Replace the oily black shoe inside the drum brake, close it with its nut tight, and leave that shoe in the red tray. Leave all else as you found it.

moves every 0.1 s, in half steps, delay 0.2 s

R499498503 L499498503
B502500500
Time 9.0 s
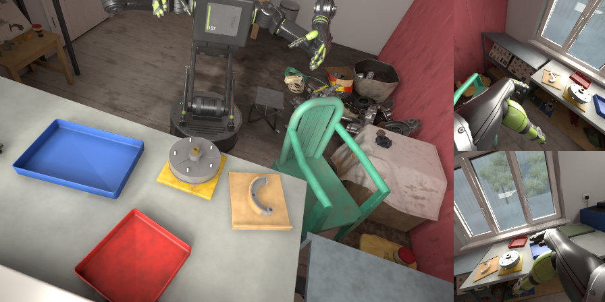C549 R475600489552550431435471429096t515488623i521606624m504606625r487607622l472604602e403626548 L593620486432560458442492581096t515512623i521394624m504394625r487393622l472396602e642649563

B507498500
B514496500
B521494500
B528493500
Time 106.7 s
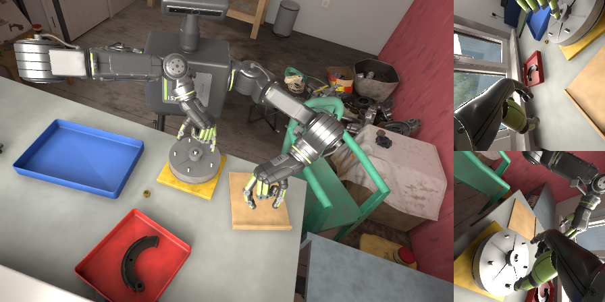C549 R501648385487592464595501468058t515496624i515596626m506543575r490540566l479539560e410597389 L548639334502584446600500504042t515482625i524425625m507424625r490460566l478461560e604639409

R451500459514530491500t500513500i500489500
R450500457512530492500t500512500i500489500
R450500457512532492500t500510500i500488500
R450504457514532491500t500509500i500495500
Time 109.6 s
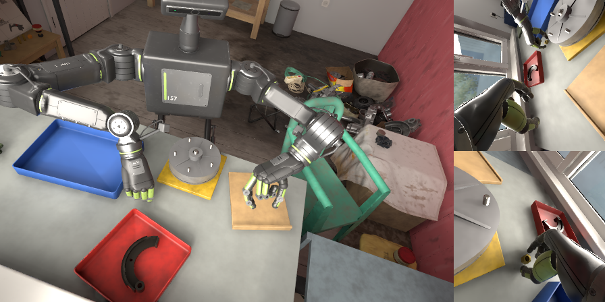C549 R469678357500600500544500410018t515523624i515570625m506543574r490540566l478539559e382623395 L548639334502584446600500504042t515482625i524425625m507424625r490460566l478461560e604639409

hold
hold
R501500502i500501501
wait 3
Rt501505500i500495500
hold
Ri500494500
Rt500504500i500493499
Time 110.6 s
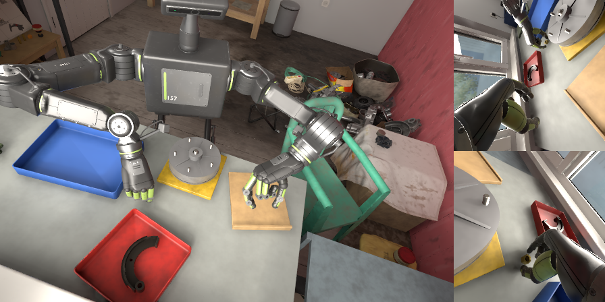C549 R469678357500600500544500410015t515526624i515569626m506543574r490540566l478539559e382623394 L548639334502584446600500504042t515482625i524425625m507424625r490460566l478461560e604639409

Ri501493499 L499498503
Rt500503500i501493499
Rt500503500
Rt500501499i500498499
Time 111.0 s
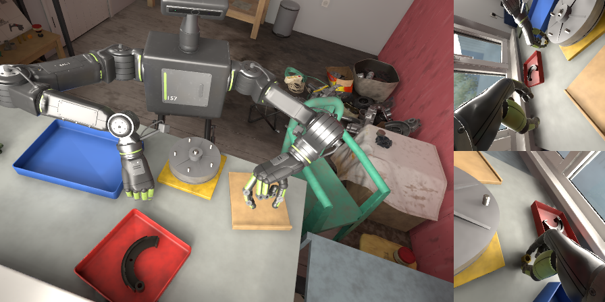C549 R469678357500600500544500410008t515530624i515563625m506543574r490540566l478539559e382623394 L548639335502584446600500504042t515482625i524425625m507424625r490460566l478461560e604639409

Rt501507498i501493498m500500498r500500499l501500499
Rt501512496i502488496m500500497r500500497l501500497
Rt501513497i502487496m500500497
R499496503i502487496m500500497r500500497
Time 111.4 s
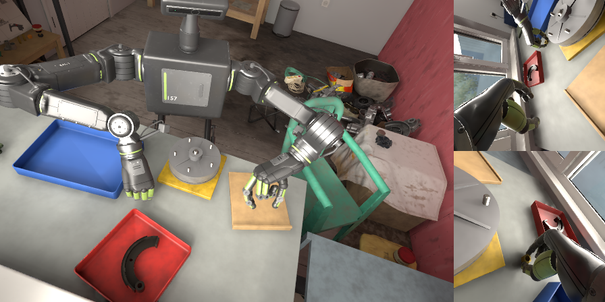C549 R469678357500600500544500410006t515531624i516561625m506543574r490540565l479539559e382623394 L548639335502584446600500504042t515482625i524425625m507424625r490460566l478461560e604639409

R499490503t501512497m500500497r500500497l501500498
R499478503m500500497l501500498
R498466501t501513496m500500497r500500497l500500498
R500456500m500500497r500500497l500500498
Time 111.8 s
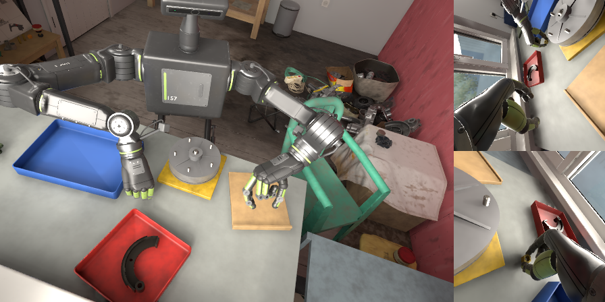C549 R469677357500600500544500410005t515531624i516560625m506544570r490540561l479539556e382623395 L548639334502584446600500504042t515482625i524425625m507424625r490460566l478461560e604639409

R500452500
R501458502m500500497r500501498l500501498
R499472503
R499484503
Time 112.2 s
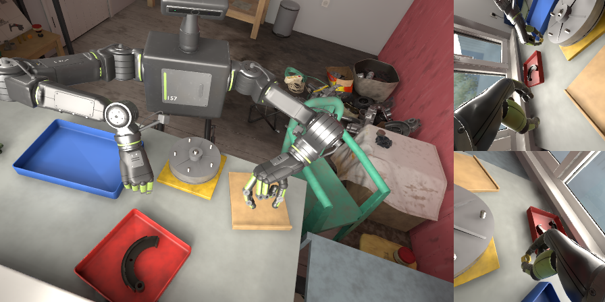C549 R469668357500600500544500410005t515532624i516561625m506544566r490540559l479540553e382619395 L548639335502584446600500504042t515482625i524425625m507424625r490460566l478461560e604639409

Rm500501498r500501499l500501499
hold
hold
R506488506500496500500r499501499l500501499e504488501
R515476514500488500500
